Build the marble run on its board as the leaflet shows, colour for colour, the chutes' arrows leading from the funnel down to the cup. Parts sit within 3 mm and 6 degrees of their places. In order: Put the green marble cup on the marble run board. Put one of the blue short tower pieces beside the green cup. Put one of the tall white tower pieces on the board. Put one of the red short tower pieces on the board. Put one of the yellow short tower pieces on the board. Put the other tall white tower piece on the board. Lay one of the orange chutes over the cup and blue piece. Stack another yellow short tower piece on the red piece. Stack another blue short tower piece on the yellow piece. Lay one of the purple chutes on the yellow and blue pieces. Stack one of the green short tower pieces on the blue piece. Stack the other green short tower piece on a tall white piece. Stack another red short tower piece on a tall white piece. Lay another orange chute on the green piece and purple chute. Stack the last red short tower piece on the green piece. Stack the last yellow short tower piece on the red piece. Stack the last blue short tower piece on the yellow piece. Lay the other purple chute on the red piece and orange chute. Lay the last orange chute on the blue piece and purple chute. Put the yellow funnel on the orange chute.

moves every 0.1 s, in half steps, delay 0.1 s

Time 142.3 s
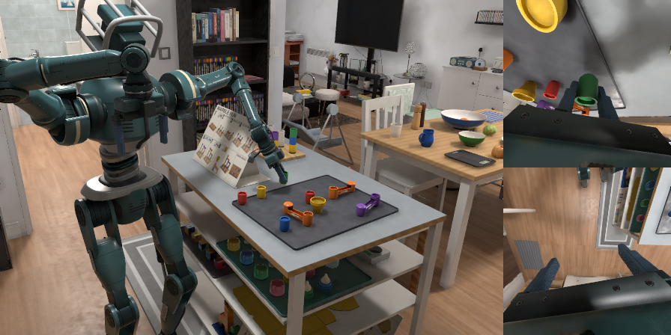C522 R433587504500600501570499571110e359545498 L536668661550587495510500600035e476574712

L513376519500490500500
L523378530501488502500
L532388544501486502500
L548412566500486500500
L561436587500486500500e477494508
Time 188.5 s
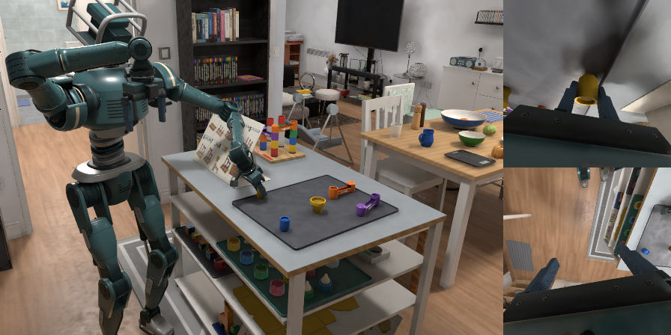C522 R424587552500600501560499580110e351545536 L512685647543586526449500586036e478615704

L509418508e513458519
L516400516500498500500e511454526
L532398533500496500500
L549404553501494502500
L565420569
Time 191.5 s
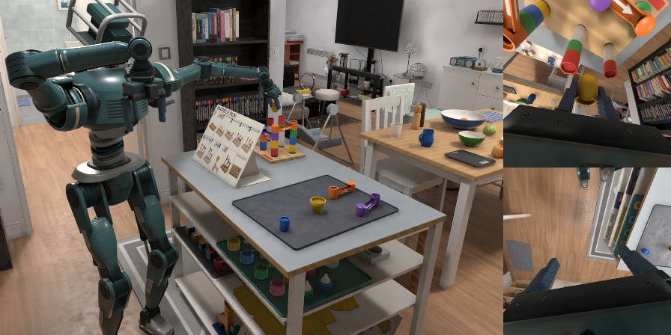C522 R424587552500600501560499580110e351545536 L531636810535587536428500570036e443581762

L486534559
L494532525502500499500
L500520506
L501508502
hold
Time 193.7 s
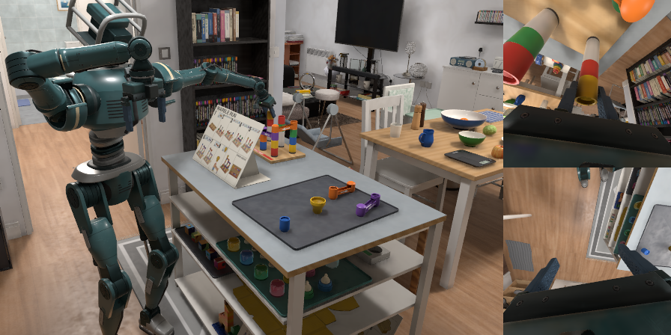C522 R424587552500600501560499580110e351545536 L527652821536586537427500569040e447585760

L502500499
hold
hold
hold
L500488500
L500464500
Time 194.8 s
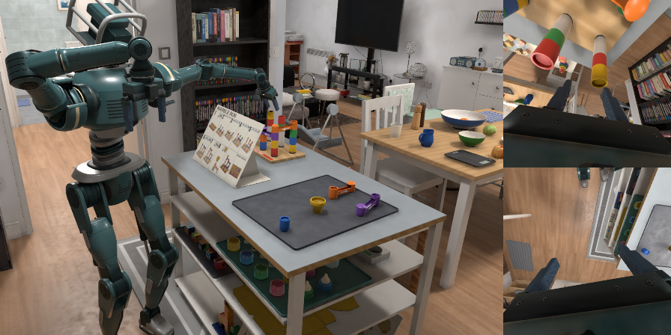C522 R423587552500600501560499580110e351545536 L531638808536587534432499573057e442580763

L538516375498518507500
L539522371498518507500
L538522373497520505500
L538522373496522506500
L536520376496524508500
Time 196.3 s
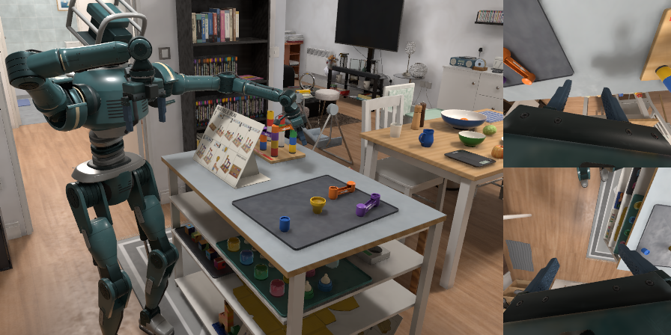C522 R424587552500600501560499580110e351545536 L561652705537593502495499600057e474592733

L502516368497528499500
L496514368496530499500
L490512370497528497500
L482512371497528497500e518510446
L475512369497528497500e518506441
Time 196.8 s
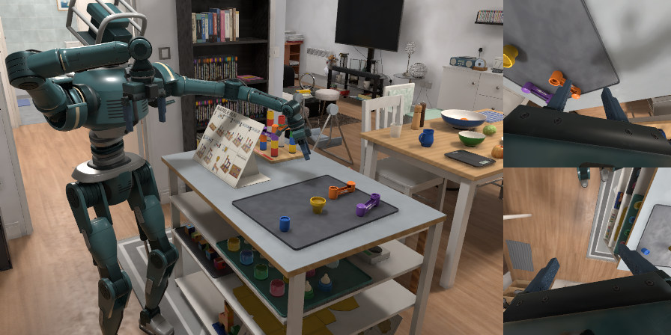C522 R424587552500600501560499580110e351545536 L560656669538592490522501598057e480597717

L468508374497526497500e512506447
L462508374496526495500e511512446
L460508374496524495500e508512442
L456508376498524494500e506512437
L456508376498522494500e502512432
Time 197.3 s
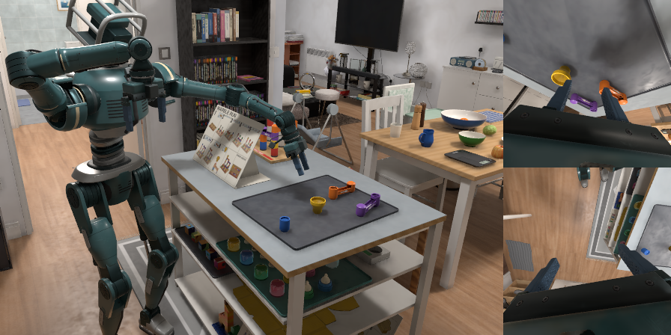C522 R424587552500600501560499580110e351545536 L551659634537590479545502589057e483599701

L456508376496522495500e500510426
L456508376498520494500e496508419
L459508377498518494500e490510413
L459510377498516494500e481510407
L459520385498514494500e474514405
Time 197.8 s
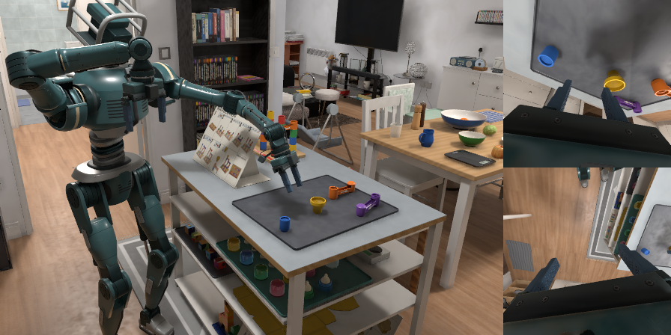C522 R424587552500600501560499580110e351545536 L539661599537588470561501579057e481602677

L464534400498512494500e466520412
L474544431499508496500e466522431
L487544467
L497532491
L499516498
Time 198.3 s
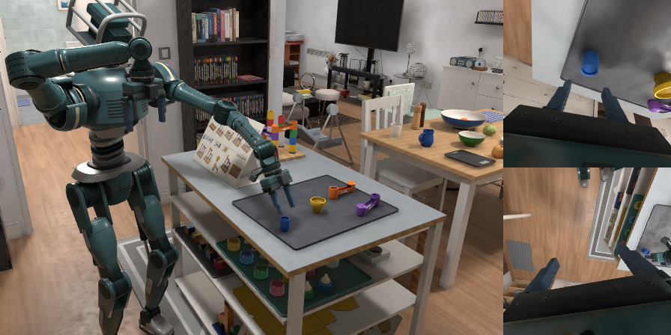C522 R424587552500600501560499580110e351545536 L532671580537587467567499574057e474607661

hold
hold
hold
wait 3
L503500501
hold
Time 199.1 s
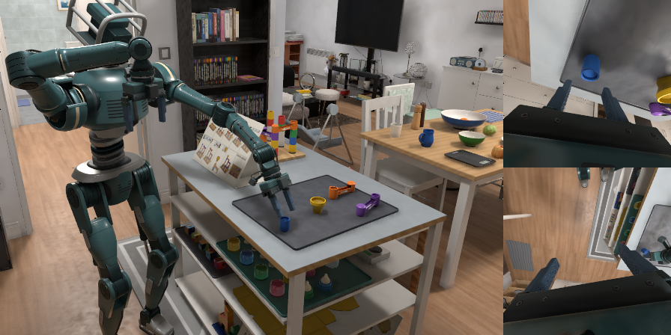C522 R424587552500600501560499580110e351545536 L532672580537587467567500574057e473608661

L500500500
hold
hold
L499520503
L497538503
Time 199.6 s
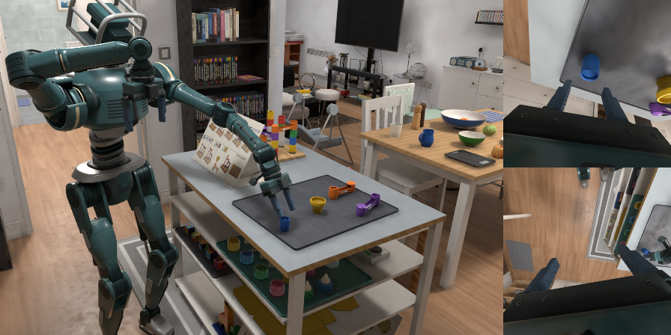C522 R424587552500600501560499580110e351545536 L532672580538587467567500574057e473608660

L496548501
L497546499
L500538500
L500524500
L500512500
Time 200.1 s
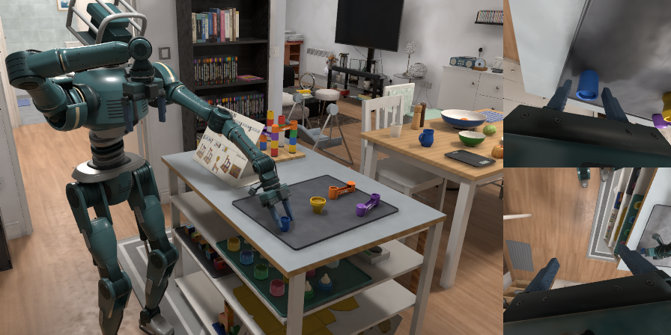C522 R424587552500600501560499580110e351545536 L532684581537587467567499574057e468613656

hold
hold
L500500500500500500468
hold
hold
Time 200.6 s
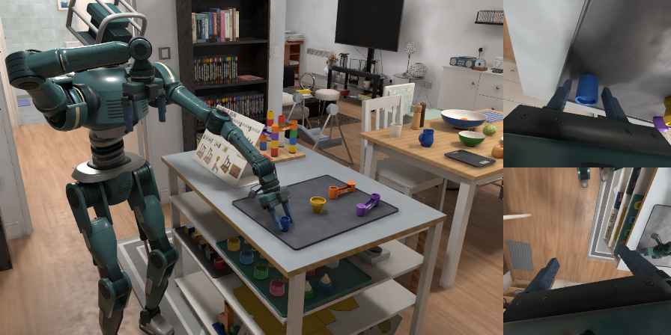C522 R424587552500600501560499580110e351545536 L532685580537587467567499574048e468614656

hold
hold
hold
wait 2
L500474500
L501446502
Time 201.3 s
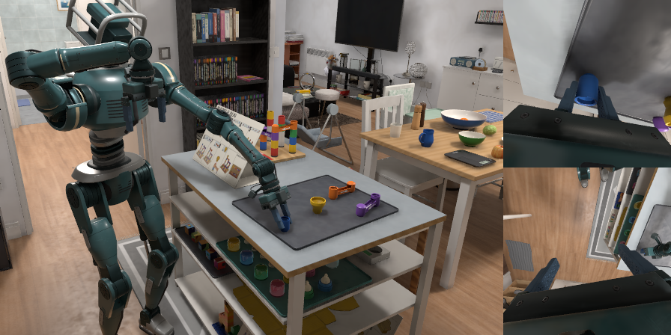C522 R424587552500600501560499580110e351545536 L531685580537587467567500574035e469613657

L504416513501496502500
L507400527500490506500e543446553
L515400556500486506500
L522412585502484506500
L528436607503482508500
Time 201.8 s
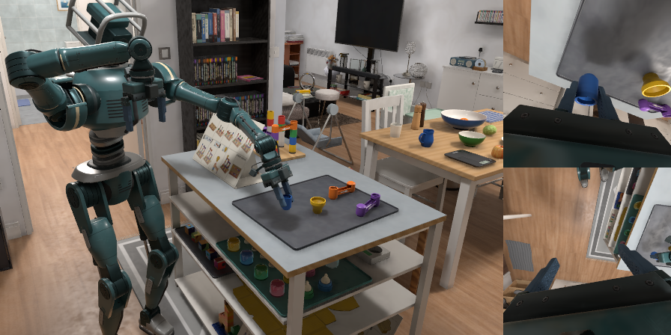C522 R424587552500600501560499580110e351545536 L534661590538588470561501579035e481601675

L529456619503480508500
L533466628502480506500e515474602
L533470628502478506500
L533474628503476508500
L533472628503476508500
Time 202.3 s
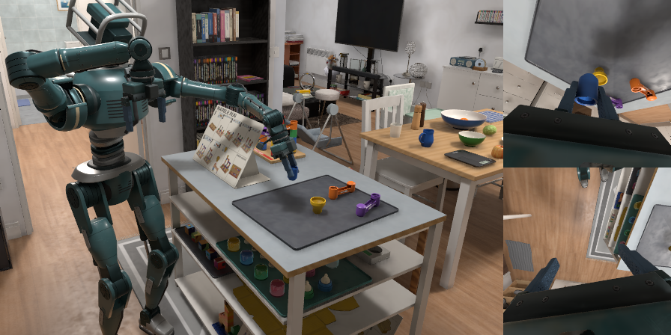C522 R424587552500600501560499580110e351545536 L542649623538590478544503590035e483595702

L532472626504476505500
L533472628504474505500
L531472629504472505500
L528474628503472503500e481478563
L526474626503472503500
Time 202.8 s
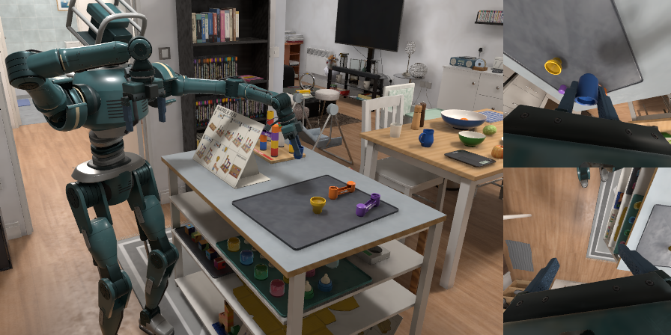C522 R424587552500600501560499580110e351545536 L550642658537592490521502598035e479590721

L521474630503472503500
L514478630503472501500
L511478632504472501500
L504480632504470499500
L498482632504470499500
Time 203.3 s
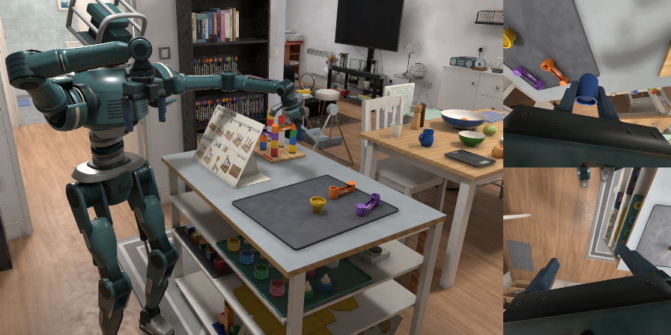C522 R424587552500600501560499580110e351545536 L554635694536593502495500600035e471587737

L492484633504472499500
L486486635504472499500
L481490633503472497500
L477490632503472497500
L472490630503474497500
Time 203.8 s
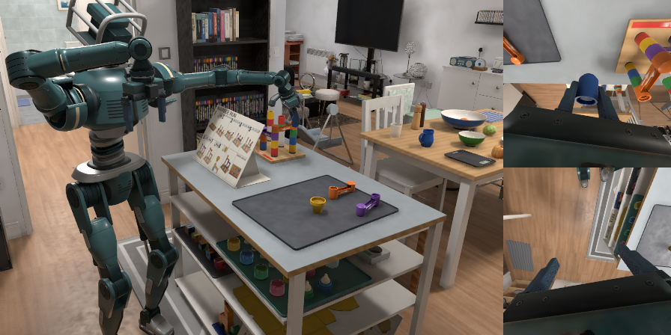C522 R424587552500600501560499580110e351545536 L551632730536592514468498595035e460585751

L469492628503474495500
L469492627504476494500
L467492629504476494500
Re502500499 L468492631503476495500e460498526
L469492628503478495500
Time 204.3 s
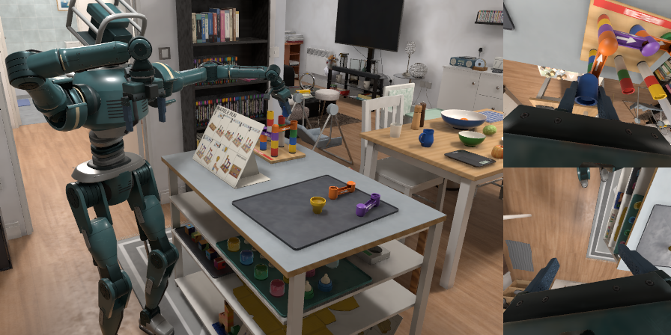C522 R424587552500600501560499580110e351545536 L542629766535590526446497584035e447582760

L469494627503480495500
L467494629503482495500
L468492631503484495500
L469494627504484494500
L472504617503486495500
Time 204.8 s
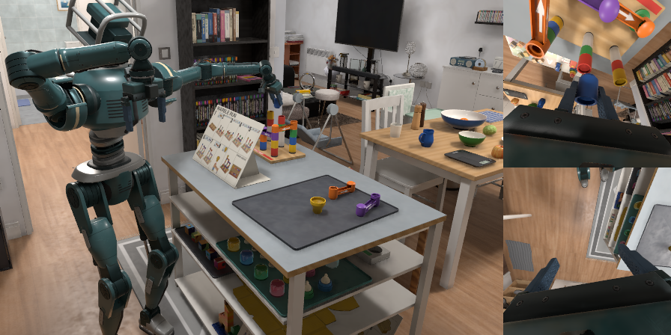C522 R424587552500600501560499580110e351545536 L533628802534588533432499573035e442582763

L476514603503490497500
L484524566
L493528530502498499500
L499520509
L499508503
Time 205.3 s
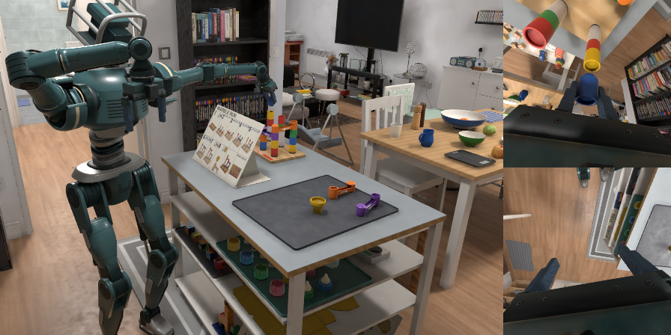C522 R424587552500600501560499580110e351545536 L528633821534586537427499569035e445583761

L500502500
hold
hold
L500510500497500499500
L497522499497500497500
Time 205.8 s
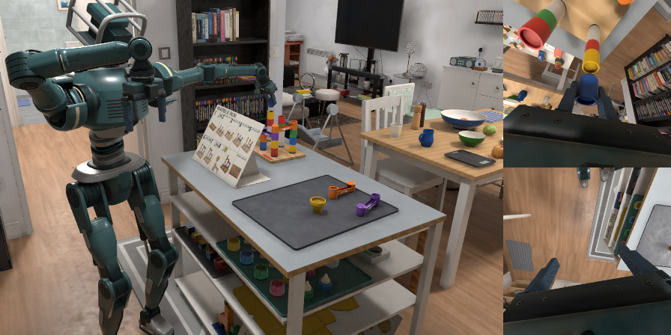C522 R424587552500600501560499580110e351545536 L528634821534587536427500569035e446584761

L497528499
L498526501
L502522499498500501500
L502516499
L500510500
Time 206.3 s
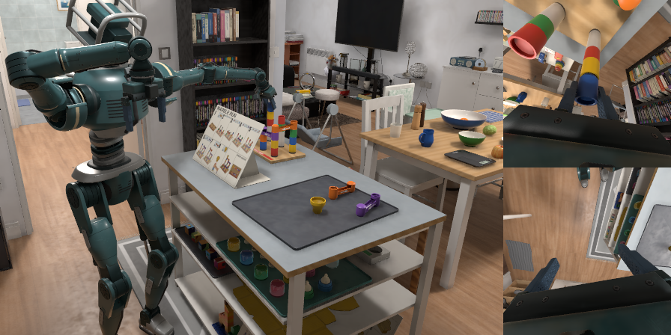C522 R424587552500600501560499580110e351545536 L528641821535587535427502569035e446585760

L498506501
hold
hold
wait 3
L500500500500500500521
hold
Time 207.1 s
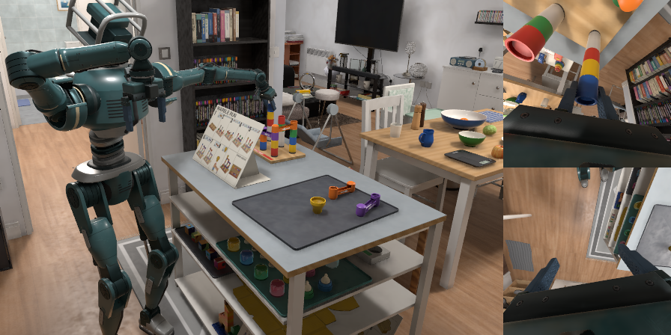C522 R424587552500600501560499580110e351545536 L528642821535587535427502569035e446585761

hold
hold
hold
hold
L500488500
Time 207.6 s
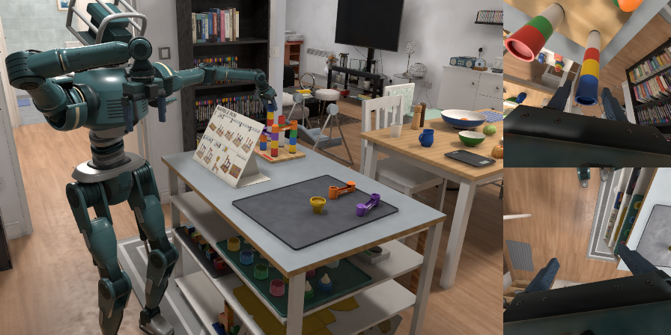C522 R424587552500600501560499580110e351545536 L528642821535587535427502569056e446585761

L500462500
L501444489505518509500
L501440472515548525500
L505452458520568533493
L506470447519576538500
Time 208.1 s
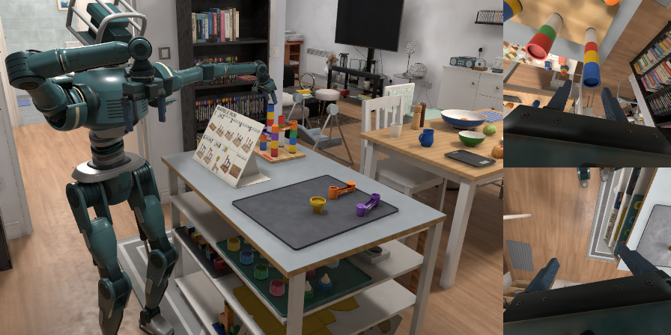C522 R424587552500600501560499580110e351545536 L528629816532589532452486587052e445582761

L505488446519576538500
L505496446518576536500
L504498448516578535500
L504498450513580533500
L505500452513580533500e513508494
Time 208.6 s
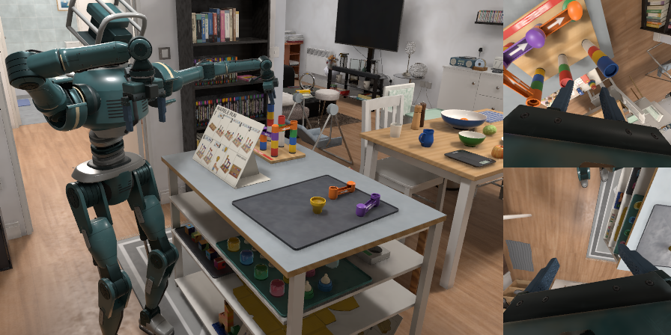C522 R424587552500600501560499580110e351545536 L529626801524593527530466589049e446581761

L504502450513580532500
L504502450510580530500
L502502451510582530500
L504502450508582529500
L506500447505582528500
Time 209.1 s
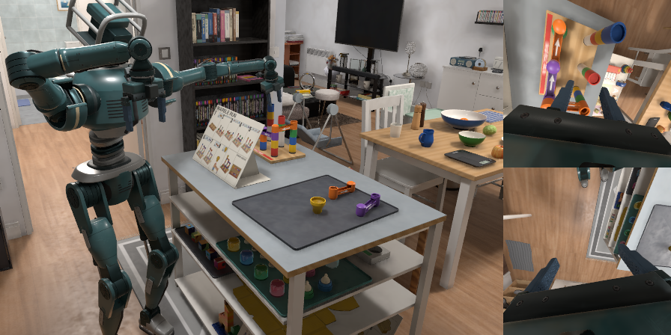C522 R424587552500600501560499580110e351545536 L530627789516596523587475543049e448582759

L506500443505582526500
L505502439505584526500
L505502439503576522500
L507502439500566519500
L504500456500544513500
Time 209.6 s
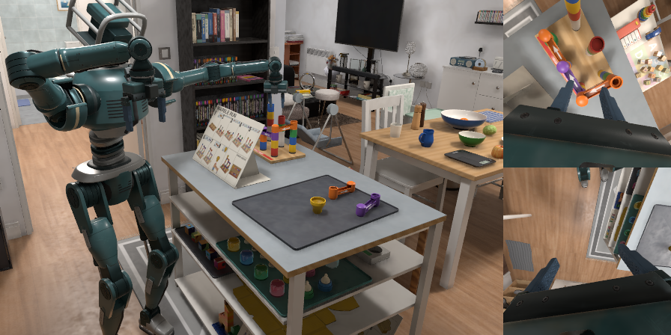C522 R424587552500600501560499580110e351545536 L532627771508598517594498465049e453583756

L503500478500520506500
hold
hold
hold
B503499499
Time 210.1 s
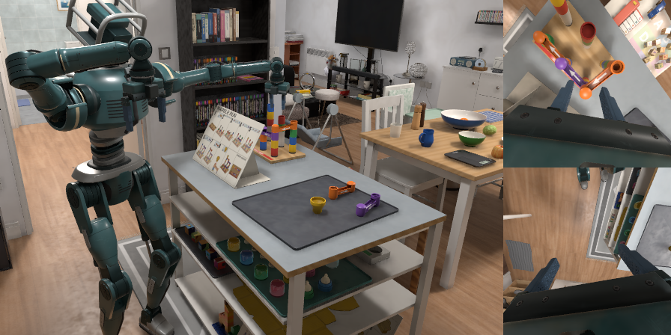C522 R424587552500600501560499580110e351545536 L532627768507598516590501457049e454583755

B512496496
B525491492
B537486487
B546483484
B552481482
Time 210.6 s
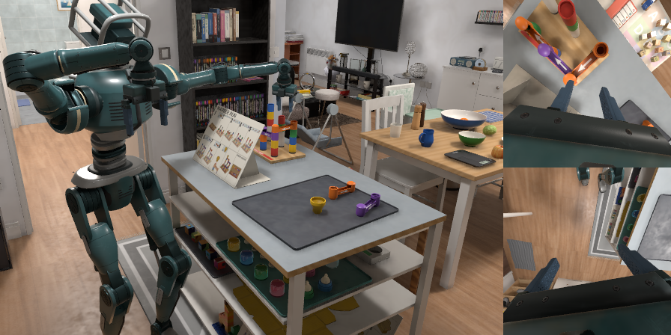C522 R429587537500600501562499578110e356545523 L545627749508598516589500454049e467583738

B556479481
B558478480
B555479481
B549482483
L497500505 B541485485
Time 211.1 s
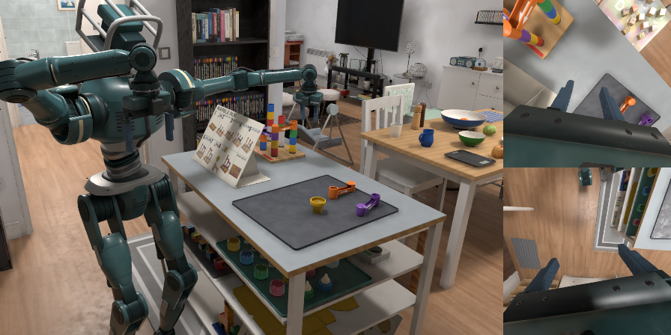C522 R437587505500600501568499573110e363545496 L569627708509598515585501447049e489583703

B531488489
B519493493
B508497497
B508499497
B519497494
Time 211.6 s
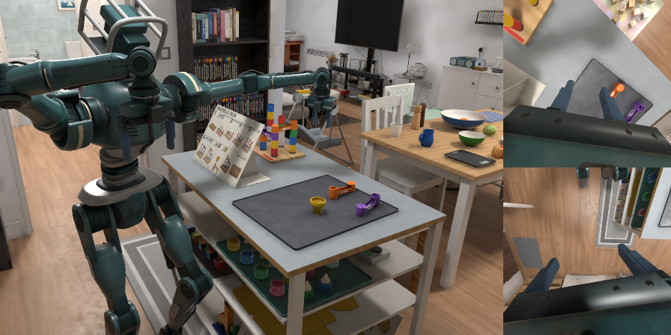C522 R439587494500600501570499572110e365545488 L575627694509598515584501445049e496583692

B533494489
B546491484
B554489481
B558489480
B560488480
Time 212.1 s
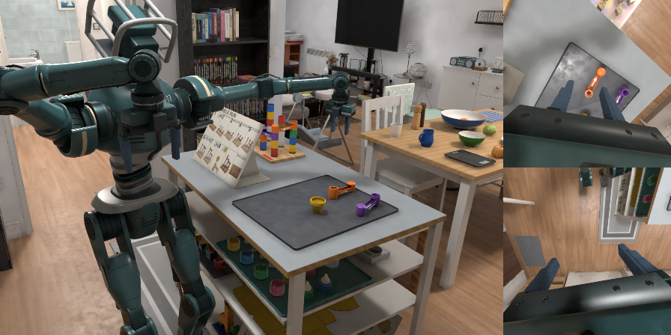C522 R446587471500600501574499567110e372545468 L595627662510598514580500440049e516583664

B559488480
B554489481
B546491484
B535494488
B523496492
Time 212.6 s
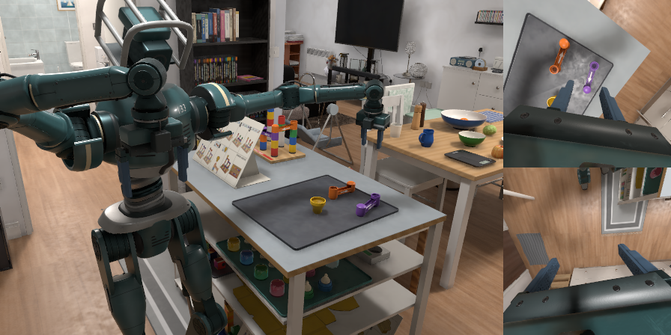C522 R454587443500600501578499562110e379545447 L614627625511598514576501435049e535583632

B511498496
hold
hold
hold
hold
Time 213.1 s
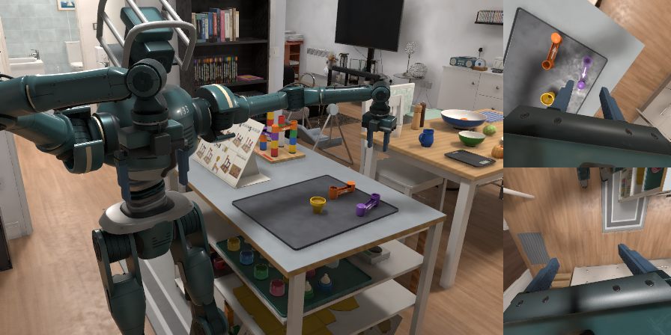C522 R454587442500600501579499562110e380545445 L616627622511598513576500435049e537583629

hold
hold
hold
L498522501
L498550501
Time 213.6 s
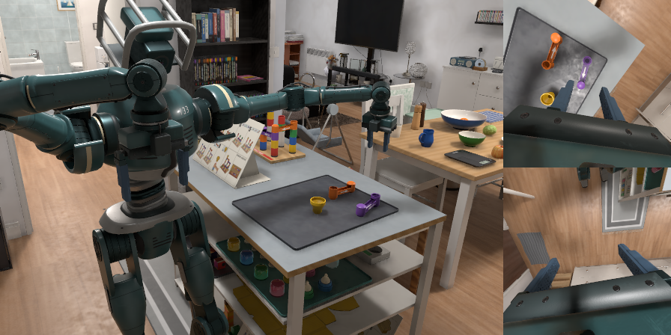C522 R454587441500600501579499562110e380545444 L616629621511598513576500435049e536583629

L498576501
L497596499
L496614499
L496618499
L496608501497502499500
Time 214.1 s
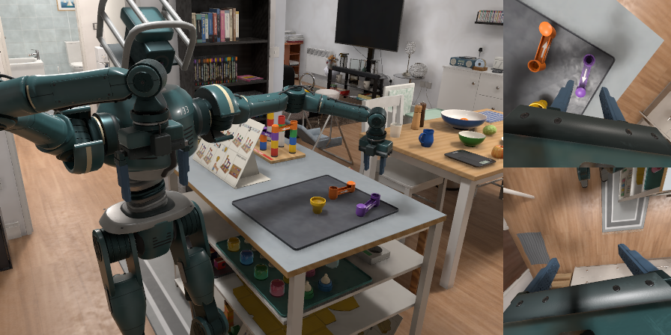C522 R454587441500600501579499562110e380545444 L615656621511598514576501435049e537585628

L496596501
L498570501
L500546500
L500520500
L499508498
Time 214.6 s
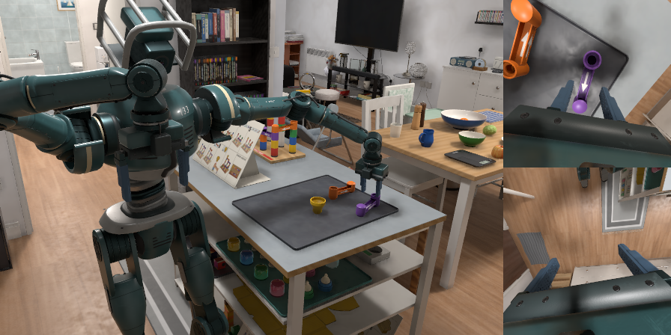C522 R454587441500600501579499562110e380545444 L615673621512599513575500434049e540589624

hold
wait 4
L498500501
hold
hold
hold
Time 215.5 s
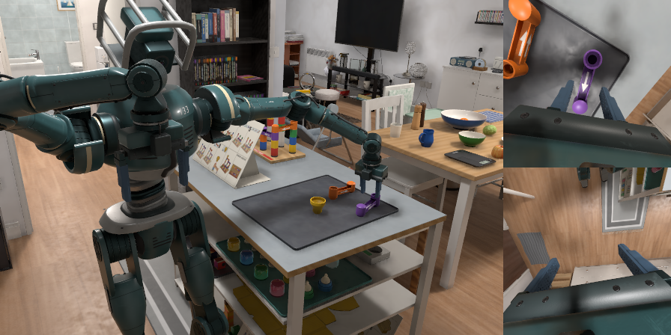C522 R454587441500600501579499562110e380545444 L614673621512598513575499434049e540589624

L498520501500502500500
L496542499500504500500
L496554499
L499552498
L499540498
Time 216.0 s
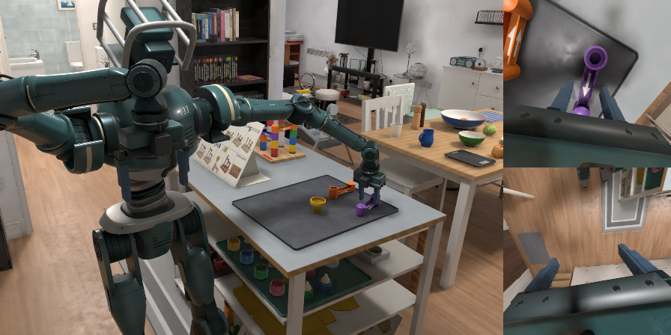C522 R454587441500600501579499562110e380545444 L614684621512599512574500433049e542593621

L500526500
L500514500
L500504500
hold
L500500500500502500464
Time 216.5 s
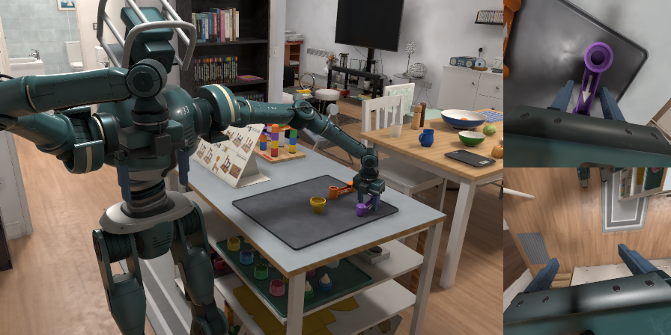C522 R454587441500600501579499562110e380545444 L614687621512598513574500433049e542596619

hold
hold
hold
hold
hold
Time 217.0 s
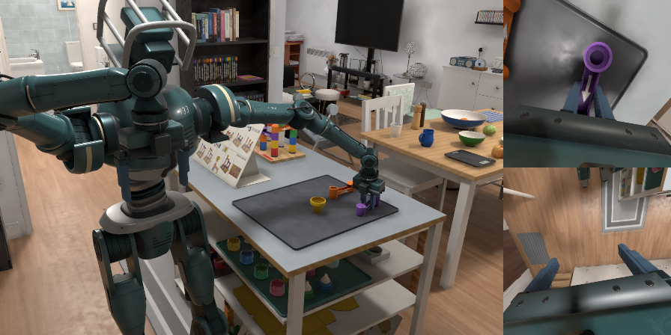C522 R454587441500600501579499562110e380545444 L614687621512598512574500432025e542596619

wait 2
L500478500500498500500
L500452500500496500500
L500424500500484500500
L499406496499470503500
L497392492497454503500
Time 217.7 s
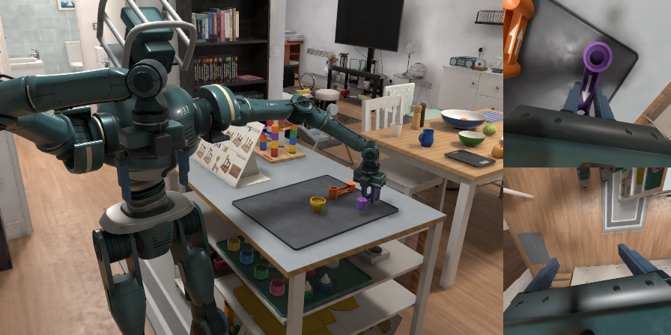C522 R454587441500600501579499562110e380545444 L614675621511599513579499439025e540589624

L494386489498444501500
L492382484500436500500
L491386473500434500500
L488392458501434502500
L484402440503436501500
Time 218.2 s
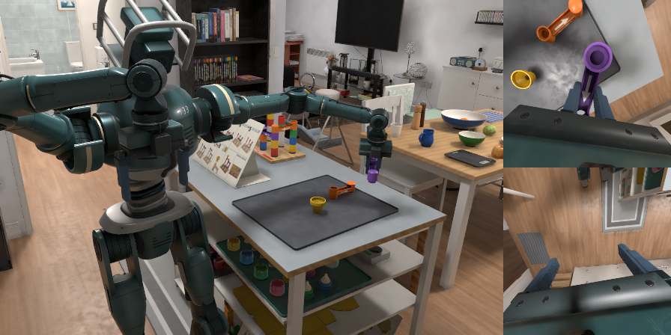C522 R454587441500600501579499562110e380545444 L612644616502599515599499490025e538585627

L480428422503442501500
L480458414503454501500
L483482425503470501500
L485496444502482499500
L492500469500490500500
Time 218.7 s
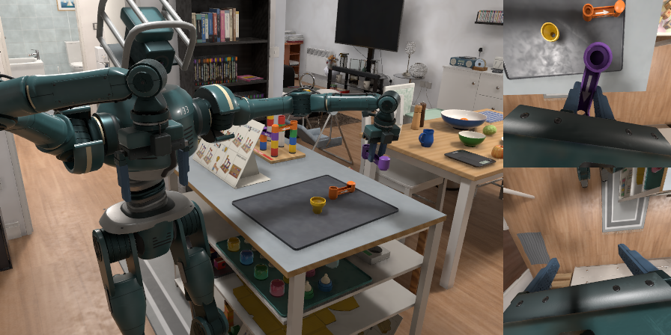C522 R454587441500600501579499562110e380545444 L607630597495598517595500532025e543586620

hold
hold
hold
B499500500
B497500500
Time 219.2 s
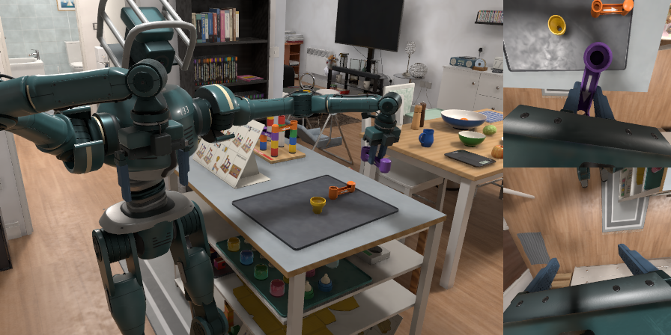C522 R454587441500600501579499562110e380545445 L606630594494598516594500535025e543586619

B492501500
B486501500
B480502500
B474502500
B468503500
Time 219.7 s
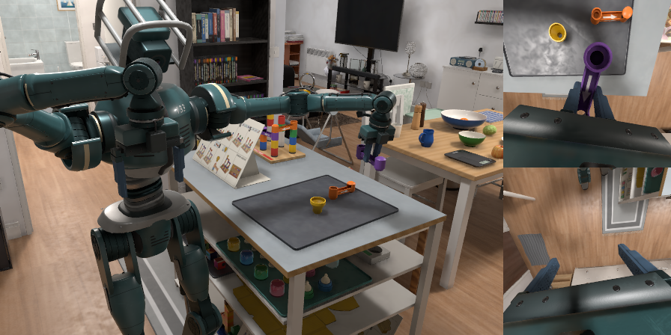C522 R449587449500600501579499562110e375545452 L601630601494598516594500535025e538586626

B463503500
B459504500
B455504500
B450504500
B445505500
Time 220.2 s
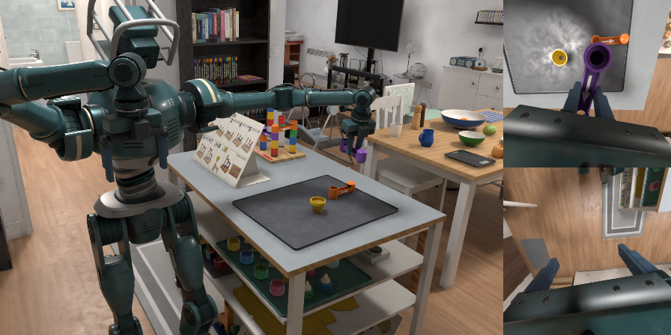C522 R436587468500600501579499562110e362545471 L589630621494598516594500535025e525586646

B442505500
B439505500
B436506500
B433506500
B431506500
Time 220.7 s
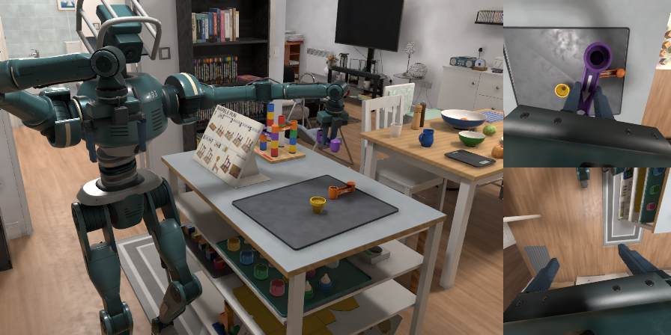C522 R417587497500600501579499562110e343545500 L570630650494598516594500535025e507586675

B430506500
B428506500
B428506500
B428507500
B427507500
